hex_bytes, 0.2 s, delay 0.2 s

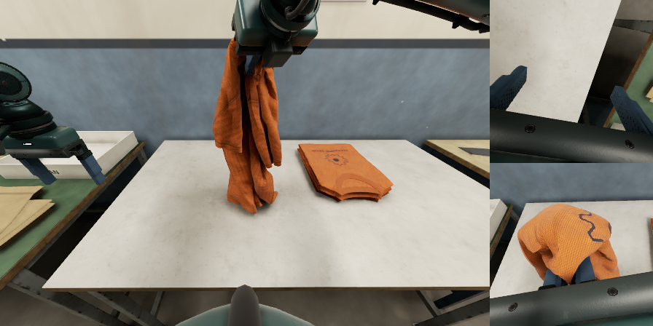R 18 36 380, -25 57 79, 96 0 29, 9. L -404 256 290, 0 100 0, -100 0 0, 110. Base. Head 0 36. Camera 1279, 0 59 81, 100 0 0

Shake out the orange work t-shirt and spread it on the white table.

9EE7A17698288E27E7F29800800800800800800000800800800800800
